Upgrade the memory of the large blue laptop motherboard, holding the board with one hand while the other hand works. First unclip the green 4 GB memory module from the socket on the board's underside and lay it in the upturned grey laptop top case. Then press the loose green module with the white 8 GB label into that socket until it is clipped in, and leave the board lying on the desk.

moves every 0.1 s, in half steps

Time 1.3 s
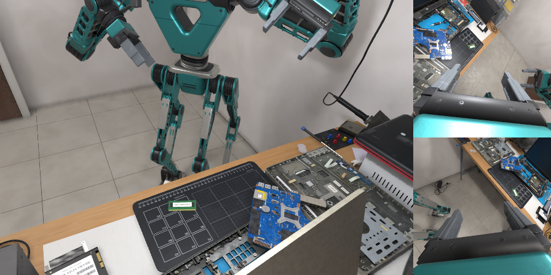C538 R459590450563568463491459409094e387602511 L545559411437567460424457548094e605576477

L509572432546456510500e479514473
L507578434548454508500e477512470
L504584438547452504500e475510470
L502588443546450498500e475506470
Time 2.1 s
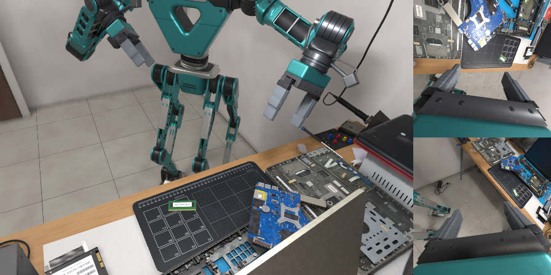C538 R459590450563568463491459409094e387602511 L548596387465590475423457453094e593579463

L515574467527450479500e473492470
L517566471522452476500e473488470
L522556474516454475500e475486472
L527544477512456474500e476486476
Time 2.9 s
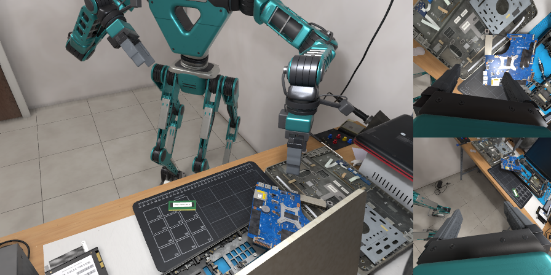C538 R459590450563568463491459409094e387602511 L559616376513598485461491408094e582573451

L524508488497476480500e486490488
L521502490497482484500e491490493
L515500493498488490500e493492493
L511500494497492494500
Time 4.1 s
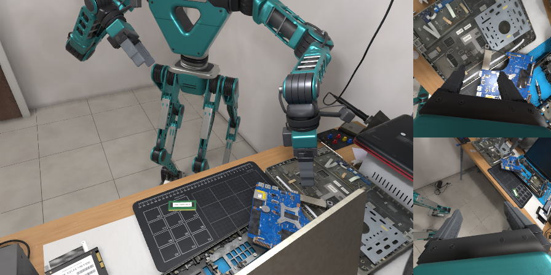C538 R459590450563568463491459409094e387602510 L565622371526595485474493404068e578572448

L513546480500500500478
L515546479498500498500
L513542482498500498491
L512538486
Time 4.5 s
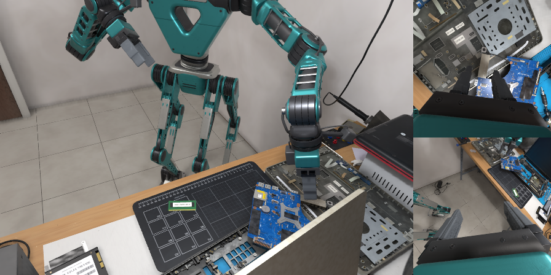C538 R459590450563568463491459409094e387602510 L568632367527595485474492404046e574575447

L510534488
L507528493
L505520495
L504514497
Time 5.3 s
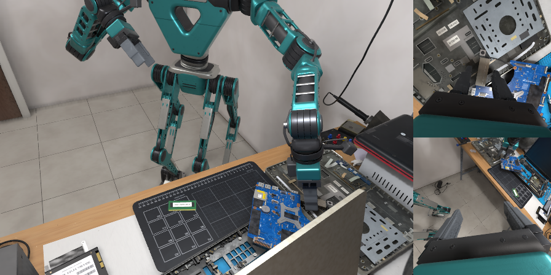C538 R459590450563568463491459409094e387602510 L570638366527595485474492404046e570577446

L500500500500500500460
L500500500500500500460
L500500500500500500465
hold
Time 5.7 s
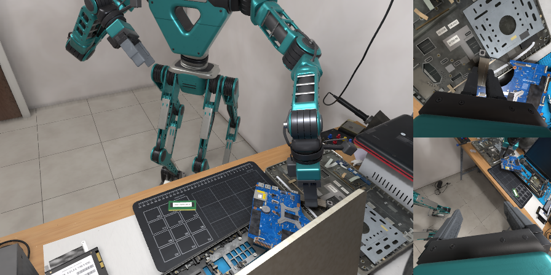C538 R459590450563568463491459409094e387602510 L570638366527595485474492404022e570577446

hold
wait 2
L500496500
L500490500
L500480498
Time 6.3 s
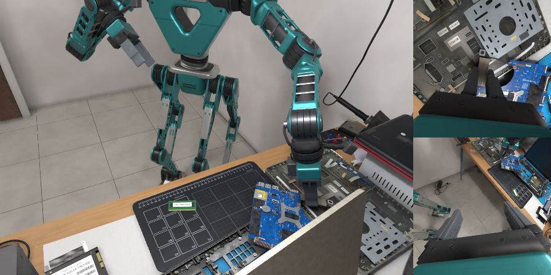C538 R459590450563568463491459409094e387602510 L570637366528595485474493404022e570577446

L500470498
L500462500
L498456500
L498462498
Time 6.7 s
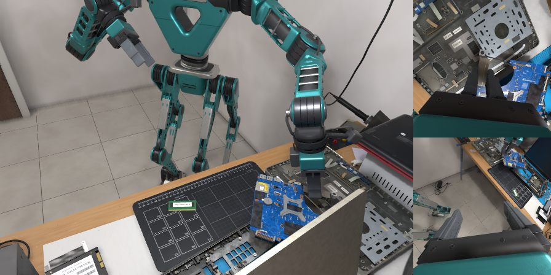C538 R459590450563568463491459409094e387602510 L570629366528595485474493404021e572574445

L500474500
L500486500498500502500
hold
hold
hold
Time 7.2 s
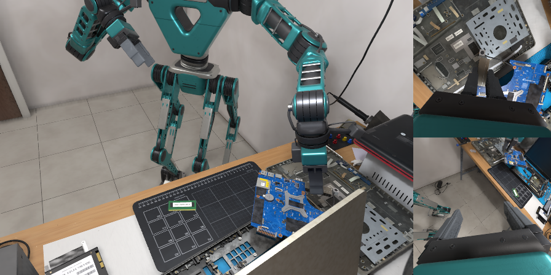C538 R459590450563568463491459409094e387602510 L570627366527595485474493404021e573573446

R500500498502502498500 L498494498
R501502496503504495500 L498490498
R501502492505506491500 L492486499498502502500
R500502490508506486495 L486484502498504502500
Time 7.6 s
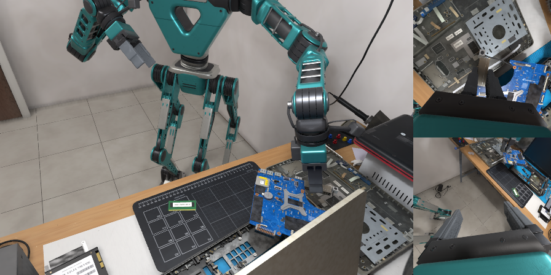C538 R459590449565566463486463408094e387603511 L569625366527595485473492404021e573573445

R502504486511508482500 L480482503498508500500
R503504481513512480491 L474480504498510500500
R503504479514516477500 L465478506498512500500
R502504477516516475497 L456474505500516500500
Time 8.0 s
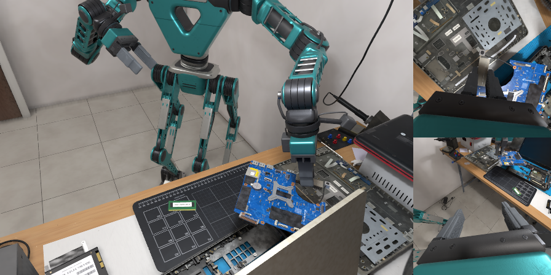C538 R460591445572559463472476407082e390606512 L563621367526595482464492407021e574572446

R502504475516516473500 L448472507500518500500
R502506475516516473497 L441474508500520500500
R502506475516516473500 L435474511500524498500
R502506475516516473496 L431476510500526498500
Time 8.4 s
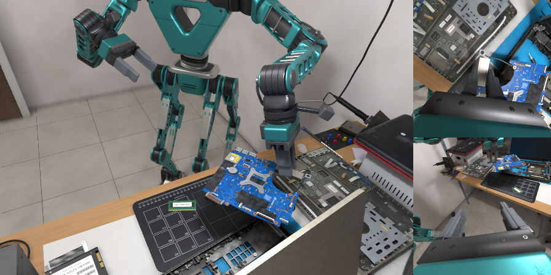C538 R460593439578548461458495410075e393610514 L550615369525594478449494414021e572571445

R502504475516516473500 L429476510500526500500
R502504475516516473497 L429476510500524500500
R502504475516516473500 L431476510500524500500
R500506476516518475496 L429478510500526500500
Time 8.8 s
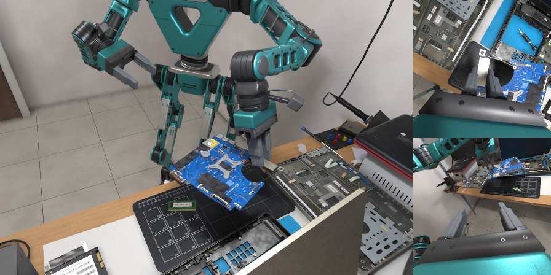C538 R461594434582537456448517416068e398614516 L534611371522594474433495426021e568570442

R500504474516518475500e530518507 L429478510500526500500
R500504474516516473497 L431476512500526500500
R500506476518516473500 L435478511500522500500
R500506474516516473496 L441480510500520500500
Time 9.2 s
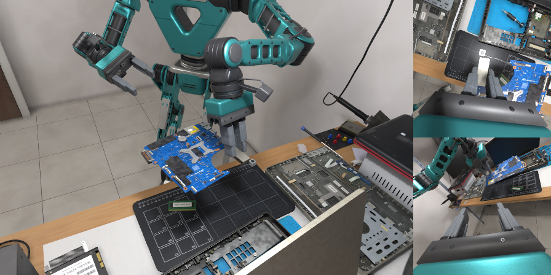C538 R461595428583526450444538427061e404618517 L519606373518594471421497439021e561568440

R500506474516516473500 L446480507500518500500
R500504474516516473497 L454484506500516500500
R500504474516516473500 L465488506502514500500
R500506474516516475496 L472490505500510502500
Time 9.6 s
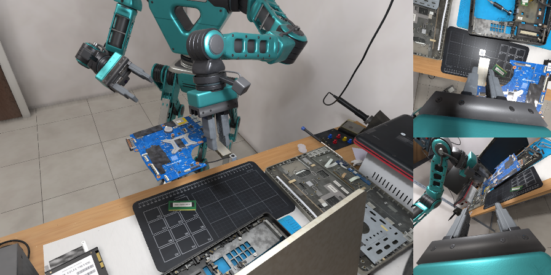C538 R461596422581516443446558440054e410621518 L510603374516594470414499449021e556567439

R500506474516516475500 L478492504500508502500
R498504474516518473497 L484494503500506502500
R498506474518518473500
R500506474518516473496
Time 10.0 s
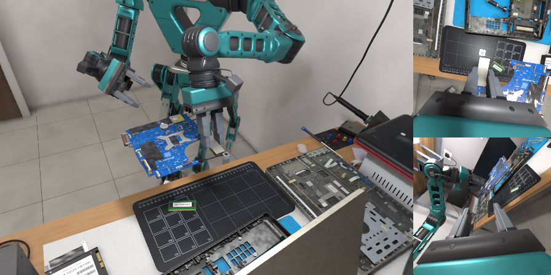C538 R461597416575508435453576455047e416623519 L507603374515594469412498452021e554566438

R498506474516516473500
R496506474516516473497
R498506474516516473500e538508498
R498508474516516475497
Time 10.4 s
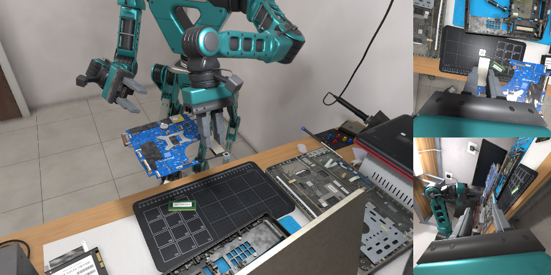C538 R460599410568502427465589471041e423624519 L508603374515594469412498452021e554567438

R498508474516516475500
R496506474516518473496 L498496500
R498508474518516473500
R498508474518516473497
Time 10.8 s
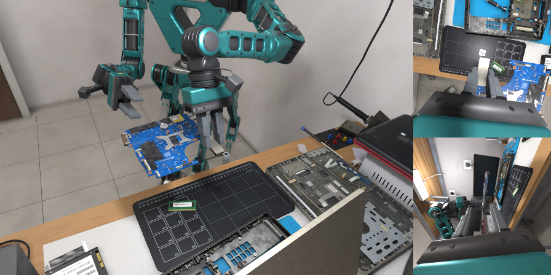C538 R459601404559500419482597486034e430625518 L507602374515594469412498452021e554567438

R496508476514516475500e522498496
R497506480513514480500e506498497
R497506482511510484500e501498496
R500504486510508486500e503498495
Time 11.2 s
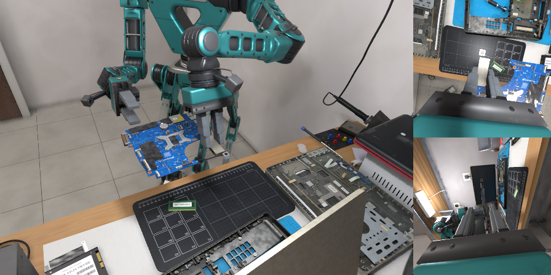C538 R459602400551500414496600497034e433625517 L507602374515594469412498452021e554566438

R500502490506506489500
R499500494503504493497
R498502498502502498497
R498502500500502500497
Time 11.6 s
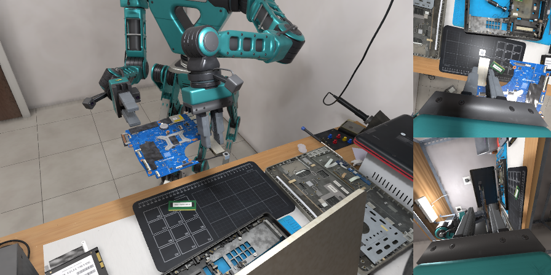C538 R459603399548500412500600500031e434624517 L507602374515594469412498452021e554566438

R500500500
R500498500500500500500
hold
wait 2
R503500495
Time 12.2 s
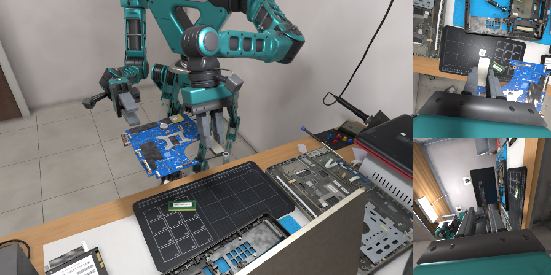C538 R459602398548500412500600500031e435624517 L507602374515594469412498452021e554566438

R507500491500500500497
R511500482
R514500475500500498497
R515502469
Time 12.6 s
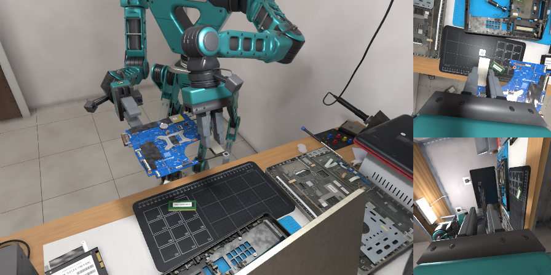C538 R461603394548499412501600500025e436623514 L507602374515594469412498452021e554566438

R515502467500500500496
R517500469
R516500473
R512500478
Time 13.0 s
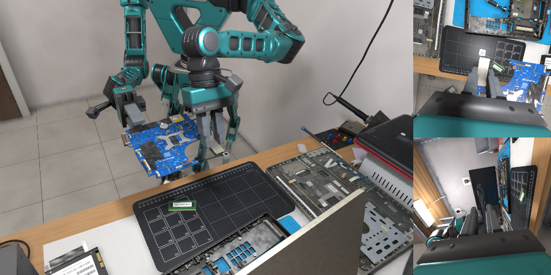C538 R465603387548499412501600500021e437619508 L507602374515594469412498452021e554566438

R509500482500500500497
R508498488
R505500493
hold
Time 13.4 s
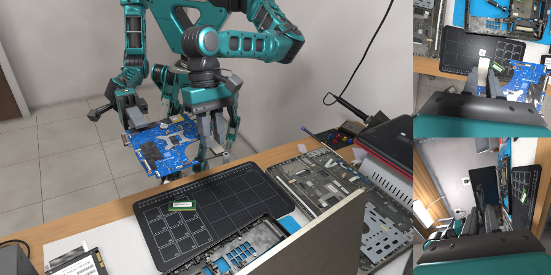C538 R466603385548499412501600499018e437618505 L507602374515594469412498452021e554566438

hold
R500500500500500500482
hold
hold
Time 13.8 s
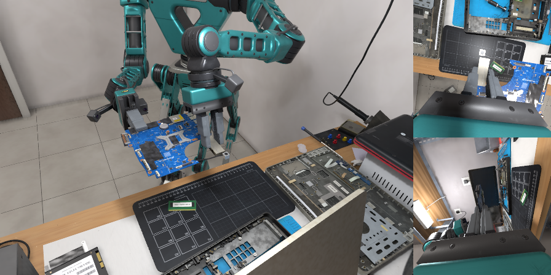C538 R466603385548499412501600500004e437618505 L507602374515594469412498452021e554566438

hold
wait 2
L500500502502500498522
hold
L500500500500500500500
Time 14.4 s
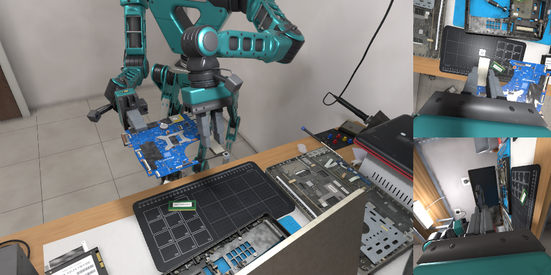C538 R466603385548500412501600500004e438618505 L507602374516594469412499452026e554566438

L500500500
hold
hold
hold
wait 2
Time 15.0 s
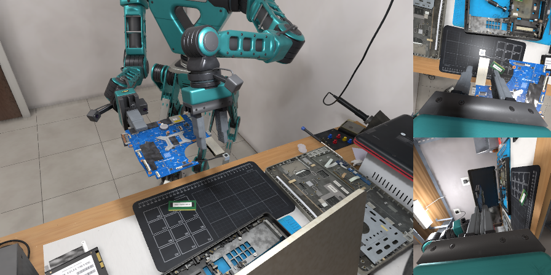C538 R466603385548500412500600500004e437618505 L507603374515594469412499452043e554566438

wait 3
R500496502
hold
R500496500
hold
hold
L500488500500500500504
L500476500500500500512
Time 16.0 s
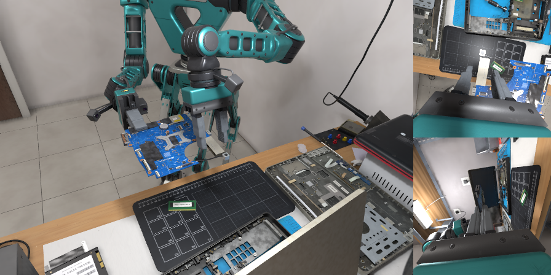C538 R466603385548500412500600500004e437618505 L507602374515594469412499452043e554566438

L498464500
R500498502498500500500 L498456500500500500510
R500498502492500512500 L500460502
R500498500484500527500 L500470500
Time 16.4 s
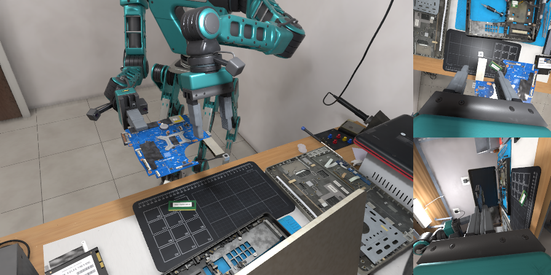C538 R466603385548500412496600498004e437618505 L507593374515594469412498452060e553562437

R500496500475500543500 L500484500500504500500
R500496502467500556500 L500494498500508500500
R500498502460500572500 L499500496502514498500
R500498500453500583500 L497500496502520498500
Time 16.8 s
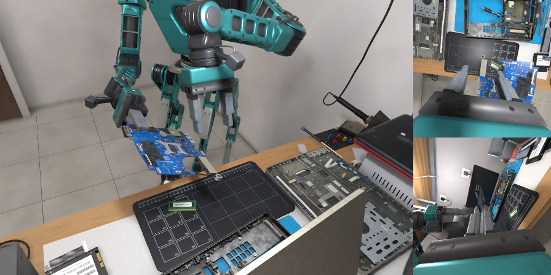C538 R466603385548500412454585475004e429617504 L507591374514594469409499458060e553561437

R500498500450500588500 L495500497502526498500
R500498502450498590500 L497502494503530495503
R500496502449498592500 L497502492503534495500
R500496502449500592500 L495500493503536495500
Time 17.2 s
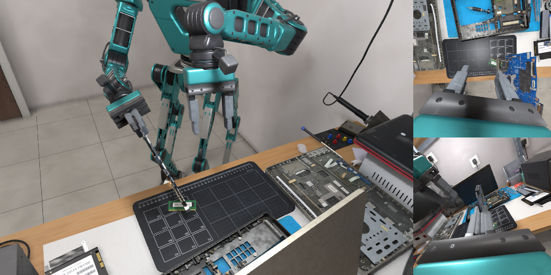C538 R466603384548500413415522453004e417613502 L506592373510594468402503479061e554560437

R501498504449500592500 L495500495503536495500
R503496504449498592500 L495502495503536495500
R500496502449500594500 L495502493504536497500
R500496502449500592500 L497500492504536497500
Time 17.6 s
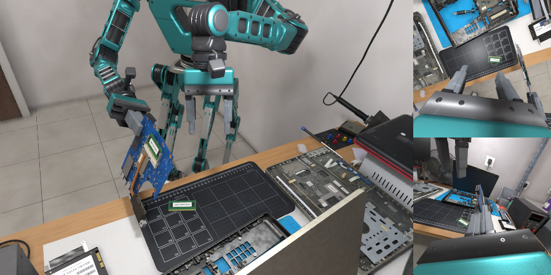C538 R466603385548501412427444460004e410609500 L505592371504595469400506507063e554560437

R502496502452498587500 L497498494503536495500
R500498500455498581500 L495500495503536495503
R500498500461500570500 L495502495503536495500
R500498502469500556500e502504502 L495502495503534495500
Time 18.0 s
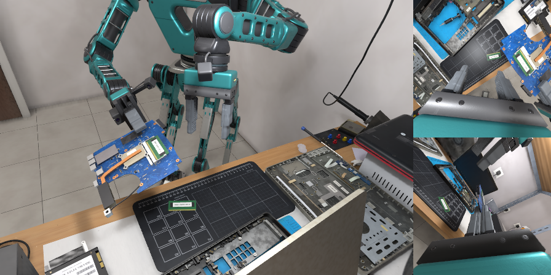C538 R466603385548500412476404487004e406606498 L504592370499596471407509534063e554559437

R497506507481500532500 L495500495504534497500
R494514513492500512500 L495500495504536497500
R488526522497500505500 L497500494501536496500
R483538533497500505500 L495500497501536496500
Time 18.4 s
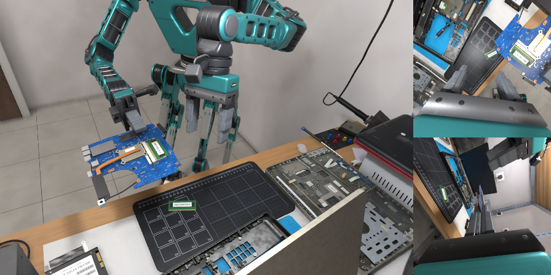C538 R465606388548501413492400494004e405608501 L503592369494597475419510558066e553558437

R481552542497500507500 L495500495503536495500
R478558546497500509500 L495502495503536495503
R476560549497500509500 L494504499503534495500
R476562551495502509500 L490506504504530497500
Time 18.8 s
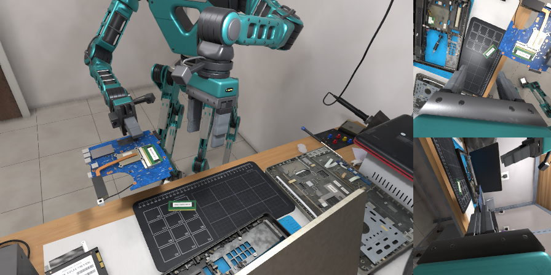C538 R459619397548503412498400495004e400613511 L502593368491597479439511578069e550557437

R479558546495502509500 L483512509506524497500
R482556540497500507500 L476520516506518497500
R485550529497500505500e483498519 L468528524508512497500
R489546520499500504500e487496508 L461534531508506497500
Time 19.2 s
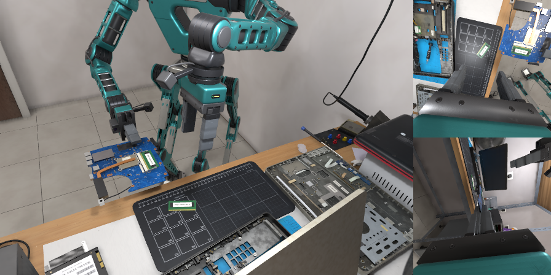C538 R456632406547504412503400497004e397615519 L497597371491598485451508587069e546558436

R493536509498500502500 L457538536508502497500
R499528504 L456540538508500497500
R500520500 L456538538508500497500
R502514500 L454538540508500497500
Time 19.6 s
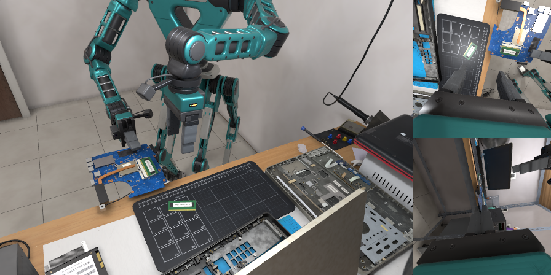C538 R455639408547504412504400497004e397615519 L487606379493599491452505588069e541562436

R500508500 L454538538508500499500
R500504502 L454540538508502499500
R500504500 L456540538508500497500
L459538535508500497500
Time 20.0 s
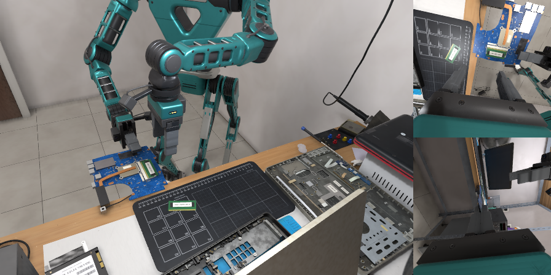C538 R455640408547504412504400497004e397615518 L477614387495600497452501588069e535567437

L465538530508500499500
L471538523506500499500
L480538516
L488536510502500500500
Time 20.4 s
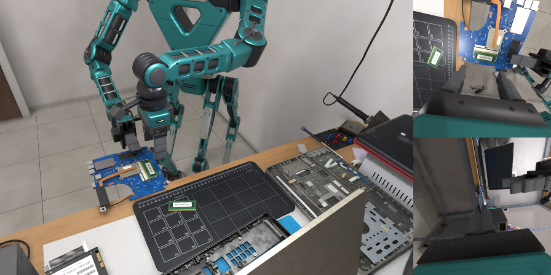C538 R455641407547504412504400497004e397615518 L470623392496600501452497588069e530570438

L493530505
L496524503
L500516500
L502510500
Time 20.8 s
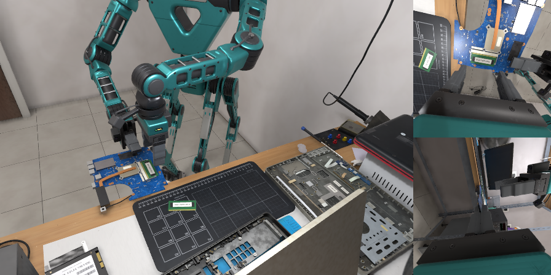C538 R455641407547504412504400497004e397615518 L469628393496600502452497588069e528573439

L500506500
hold
hold
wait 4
R500500502
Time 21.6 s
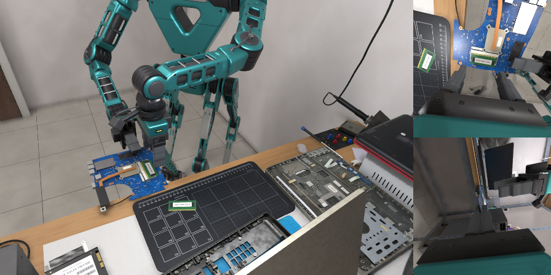C538 R455641407547504412504400497004e397615518 L469629393496600502452497588069e528573439

R500502502
R500502500
hold
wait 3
R500502500
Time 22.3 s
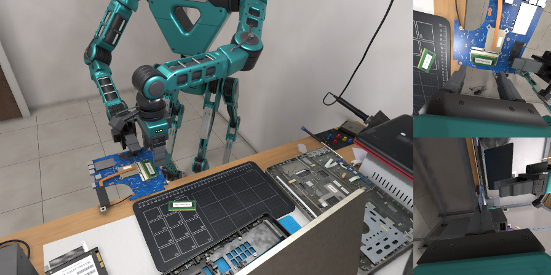C538 R455641408547504412503400498004e397615518 L469629393496600502452497588069e528573439

hold
hold
hold
L500508498500500498500
